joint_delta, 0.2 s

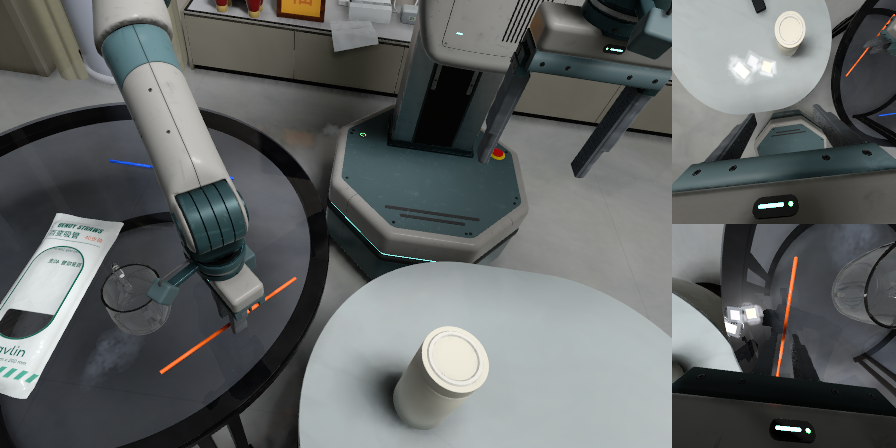R joints 98 49 -123 89 96 -63 79, 633 -389 18, 0 0 -100, -66 -75 0, 26. L joints 108 14 -83 99 109 -98 87, 523 -23 339, 1 0 -100, -1 -100 0, 105. Torso joints 319. Camera 934 -247 675, -62 0 -78, -11 99 9

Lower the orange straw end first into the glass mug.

R532520510513517471544500 L488466493494461524486494
